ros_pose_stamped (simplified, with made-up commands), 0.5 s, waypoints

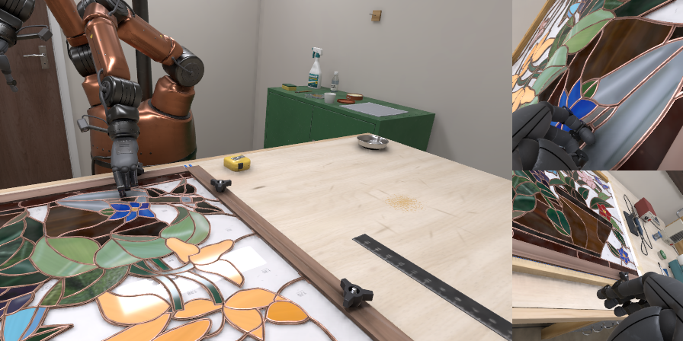R 534 -58 184, 0 0 -100, 100 0 0, 81, tips 13 -10 103, 18 89 104, 3 90 105, -11 90 102. L 572 263 2, -5 -4 -100, -84 -54 6, 25, tips 13 -13 90, 13 -65 91, 5 -37 62, -9 -34 56. Camera 1188 677 351, -91 -18 -38, -22 97 6
right_pose: {position: {x: 0.5341, y: -0.0578, z: 0.1840}, orientation: {x: -0.707, y: -0.707, z: 0.000, w: 0.000}}
right_gripper: {position: 0.0806}
right_thumb: {thumb_x: 0.0125, thumb_y: -0.0103, thumb_z: 0.1033}
right_index: {index_x: 0.0178, index_y: 0.0890, index_z: 0.1043}
right_middle: {middle_x: 0.0033, middle_y: 0.0896, middle_z: 0.1053}
right_ring: {ring_x: -0.0106, ring_y: 0.0899, ring_z: 0.1022}
left_pose: {position: {x: 0.5725, y: 0.2626, z: 0.0024}, orientation: {x: 0.878, y: -0.478, z: -0.013, w: 0.028}}
left_gripper: {position: 0.0255}
left_thumb: {thumb_x: 0.0130, thumb_y: -0.0129, thumb_z: 0.0903}
left_index: {index_x: 0.0132, index_y: -0.0653, index_z: 0.0912}
left_middle: {middle_x: 0.0050, middle_y: -0.0367, middle_z: 0.0624}
left_ring: {ring_x: -0.0086, ring_y: -0.0337, ring_z: 0.0556}

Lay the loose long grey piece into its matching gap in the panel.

right_pose: {position: {x: 0.5343, y: -0.0577, z: 0.1839}, orientation: {x: -0.707, y: -0.707, z: 0.000, w: 0.000}}
left_pose: {position: {x: 0.5670, y: 0.2590, z: 0.0415}, orientation: {x: 0.878, y: -0.479, z: -0.009, w: 0.018}}
left_gripper: {position: 0.0522}
left_thumb: {thumb_x: 0.0120, thumb_y: 0.0070, thumb_z: 0.1033}
left_index: {index_x: 0.0130, index_y: -0.0869, index_z: 0.1050}
left_middle: {middle_x: 0.0050, middle_y: -0.0369, middle_z: 0.0618}
left_ring: {ring_x: -0.0087, ring_y: -0.0337, ring_z: 0.0557}
